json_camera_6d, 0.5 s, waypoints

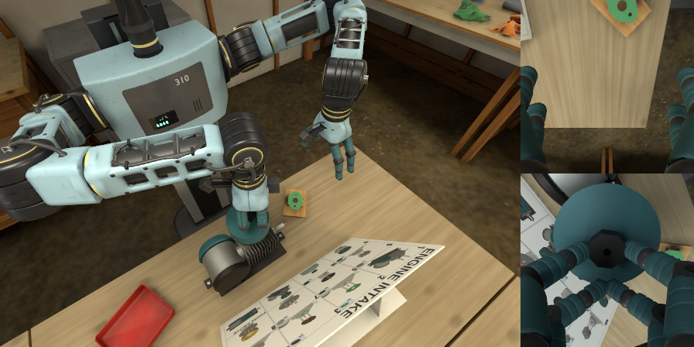R -11 87 556, 7 60 80, 2 -80 60, 24, tips 18 -20 130, 19 20 131, -19 5 126, -19 -7 126. L 169 -48 662, 7 60 80, -54 -65 54, 112, tips 19 66 131, 19 -66 131, -19 -66 131, -19 66 131. Base. Camera 723, -7 -60 -79
{"right": {"position": [-0.011, 0.087, 0.556], "rotation": [-0.998, 0.027, 0.062, 0.016, -0.797, 0.603], "gripper": 0.024, "thumb": [0.018, -0.020, 0.130], "index": [0.019, 0.020, 0.131], "middle": [-0.019, 0.005, 0.126], "ring": [-0.019, -0.007, 0.126]}, "left": {"position": [0.169, -0.048, 0.662], "rotation": [-0.840, 0.466, -0.278, -0.538, -0.651, 0.536], "gripper": 0.112, "thumb": [0.019, 0.066, 0.131], "index": [0.019, -0.066, 0.131], "middle": [-0.019, -0.066, 0.131], "ring": [-0.019, 0.066, 0.131]}, "base": [0.000, 0.000, 0.000]}

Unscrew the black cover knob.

{"right": {"position": [-0.024, 0.072, 0.568], "rotation": [-0.292, 0.773, -0.564, -0.954, -0.193, 0.229], "gripper": 0.009, "thumb": [0.018, -0.006, 0.126], "index": [0.019, -0.003, 0.122], "middle": [-0.019, -0.001, 0.123], "ring": [-0.019, -0.001, 0.124]}, "left": {"position": [0.169, -0.048, 0.662], "rotation": [-0.840, 0.466, -0.278, -0.538, -0.651, 0.536], "gripper": 0.112, "thumb": [0.019, 0.066, 0.131], "index": [0.019, -0.066, 0.131], "middle": [-0.019, -0.066, 0.131], "ring": [-0.019, 0.066, 0.131]}, "base": [0.000, 0.000, 0.000]}
